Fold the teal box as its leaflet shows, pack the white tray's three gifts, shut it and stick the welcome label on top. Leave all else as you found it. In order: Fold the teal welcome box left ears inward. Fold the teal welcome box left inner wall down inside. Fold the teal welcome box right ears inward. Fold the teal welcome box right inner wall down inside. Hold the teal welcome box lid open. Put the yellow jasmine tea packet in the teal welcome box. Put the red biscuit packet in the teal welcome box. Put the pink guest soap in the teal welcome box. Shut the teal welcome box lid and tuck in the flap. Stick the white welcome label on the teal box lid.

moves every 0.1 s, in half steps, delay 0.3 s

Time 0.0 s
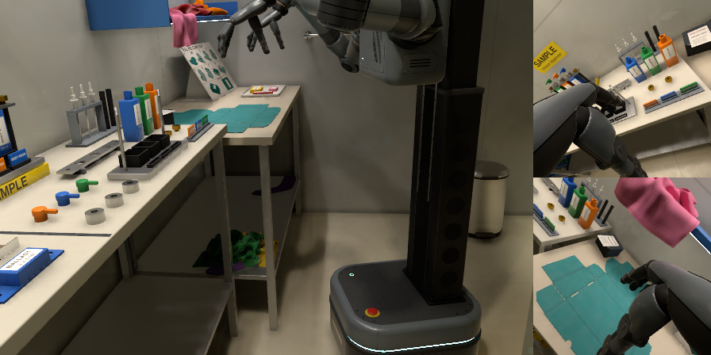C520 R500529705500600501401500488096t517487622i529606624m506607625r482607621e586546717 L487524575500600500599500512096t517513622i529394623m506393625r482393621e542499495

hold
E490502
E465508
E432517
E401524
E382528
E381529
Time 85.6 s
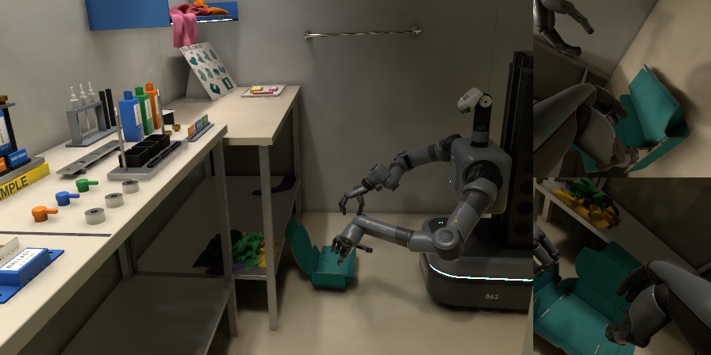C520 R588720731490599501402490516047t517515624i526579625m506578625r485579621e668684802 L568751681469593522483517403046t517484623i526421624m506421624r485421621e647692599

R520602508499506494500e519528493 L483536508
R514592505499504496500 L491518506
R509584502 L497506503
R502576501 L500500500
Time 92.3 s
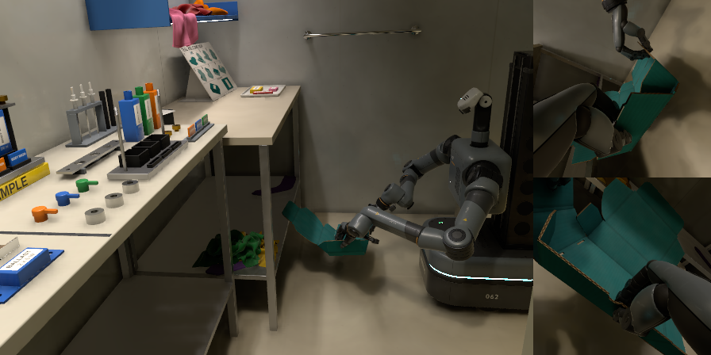C520 R606740728497600500403497522000t517539622i524552624m506553624r487552621e679696801 L572730679464589528482523404000t517461623i524448624m506448624r487450621e652687590

R499424486 L497424486
R497426486 L498424484
R497426488 L499424486502500500500e495466489
R497426488e464476488 L499426486
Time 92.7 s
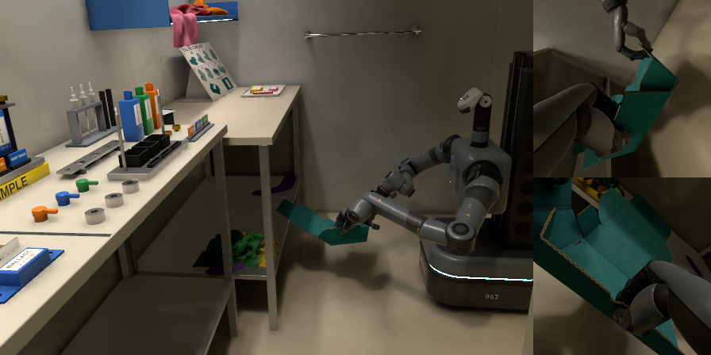C520 R605724725497600501403496522000t517538622i524552624m506552623r487552621e673692800 L571713676464589528482523404000t517461623i524448624m506449624r487451621e652681587

R498438490 L497438488
R498456492 L498454492
R499476494 L499474494
R500488498 L499490496
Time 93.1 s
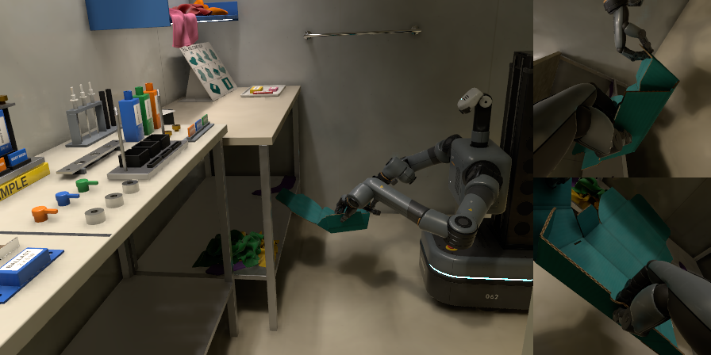C520 R605708722496600501403496522000t517538622i524552624m506552623r487552621e666689797 L571697673464589529482524405000t517461623i524448624m506449624r487451621e651674585

L500498500
hold
Rt507532483i498475486m500493496
Li498519491m500511494r501509495 B498500500
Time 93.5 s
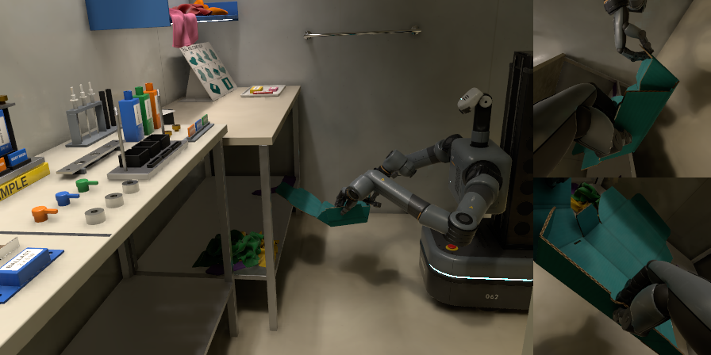C520 R605701721497600501403497522000t517538622i524552624m506552624r487552621e662687795 L571691671464589529482524404000t517461623i524448624m506449624r487451621e650671584

B488500500
B472500500
B458500500
R502498500 B453500500
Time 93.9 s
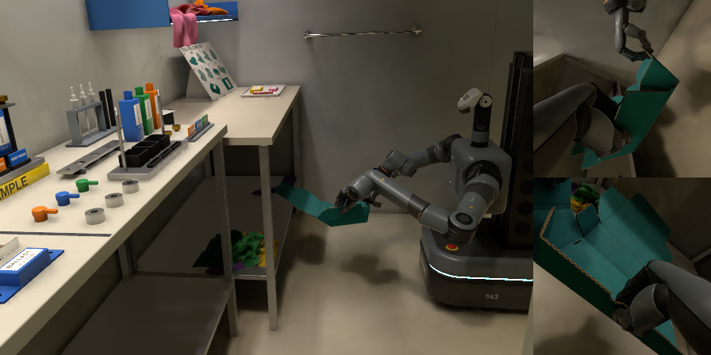C520 R605701721497600501403497522000t517538622i524551624m506552623r487552621e663687795 L571691671464589529482524405000t517461623i524448624m506449624r487451621e650671584

B457500500
L498500500500498502500 B467500500
B483500500
hold
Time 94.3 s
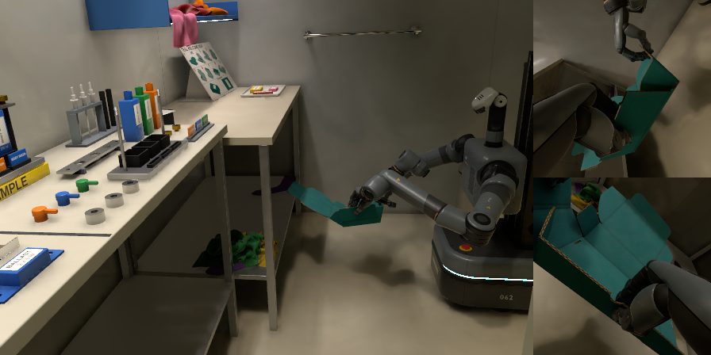C520 R620701719496600501403496522000t517538622i524551624m506552623r487552621e678687793 L587690669464589529482524405000t517462623i524448624m506449624r487451621e666671582

hold
hold
Rm500494497
hold
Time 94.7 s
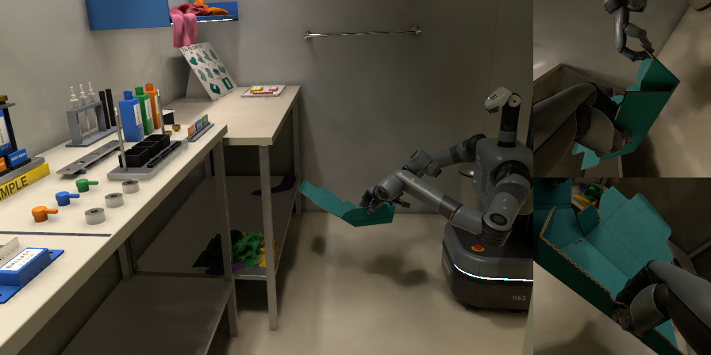C520 R629701717496600501403496523000t517538622i524551624m506552623r487552621e687687791 L595691668464589529482524405000t517462623i524448624m506449624r487451621e675671580

hold
R500498500 L500498500
R500494500 L500494500
R500488500e500488500 L500488500e500488500
R500482500e502480501 L500480500e500480500
R500476500e502474501 L500474500e500474500
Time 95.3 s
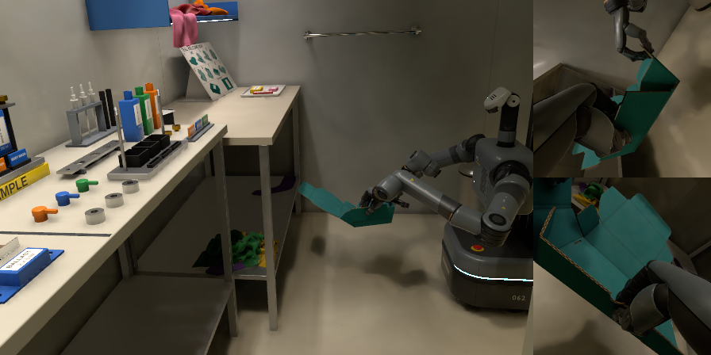C520 R629701717497600501403496523000t517538622i524551624m506552624r487552621e687687791 L595691668464589529482524405000t517462623i524448624m506449624r487451621e674671581

R500472500e500470500 L500472500e500470500
R500462500e500464500 L500464500e501462498
R502456500e500458500 L500458500e501456498
R502452500e498454500 L500452500e500452498
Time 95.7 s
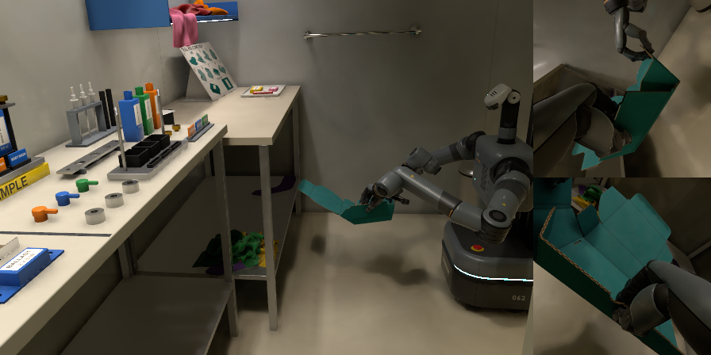C520 R629698717496600501403496522000t517538622i524551624m506552624r487552621e687683791 L595687668464589529482524405000t517462623i524448624m506449624r487451621e674668581

R500448500e496454499 L500446500e498452500
R500448500e496454499 L500446500e498454500
R500452500e498456500 L500450500e500456500
R500454500t507531484r501492495e500456500 L500454500e500456500
